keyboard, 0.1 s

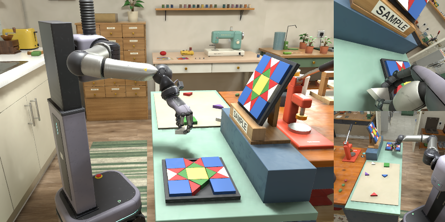R 56 388 841, 1 100 1, 64 0 -77, 18, tips 12 23 104, 20 52 105, 6 54 105, -9 37 47. Base. Camera 1269, 0 36 93, 100 0 0

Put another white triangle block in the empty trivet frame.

> d5 f3 s20 e6 x15
